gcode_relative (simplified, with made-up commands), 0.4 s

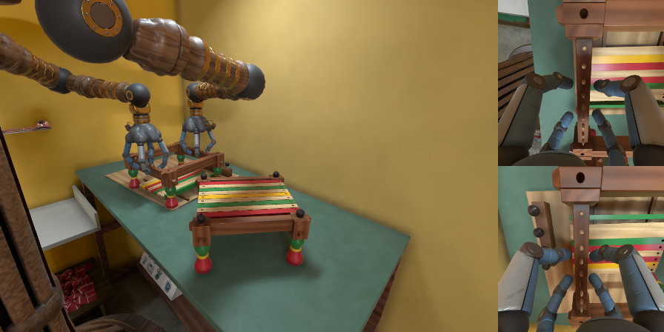R 717 41 139, -1 0 -100, -56 83 1, 56, tips 0 -40 176, 35 0 175, 0 36 176, -39 2 175. L 454 93 141, 0 -1 -100, 83 56 -1, 72, tips 0 46 179, 43 10 176, -8 -45 177, -47 0 179. Base. Camera -201 -662 517, 85 39 -37, 43 -90 3

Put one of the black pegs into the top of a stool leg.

T1 G91 G1 X0.6 Y-0.8 Z21.1 A0.0 B0.0 C0.0 S73.3
T1 M100 (thumb) 0.0 -13.4 4.1
T1 M100 (index) 22.1 0.0 8.3
T1 M100 (middle) 0.0 22.1 7.9
T1 M100 (ring) -19.3 -0.1 6.6
T2 G91 G1 X-1.3 Y-0.3 Z21.1 A0.0 B0.0 C0.0 S73.8
T2 M100 (index) 1.6 -4.4 0.8
T2 M100 (middle) 2.7 -0.5 0.9
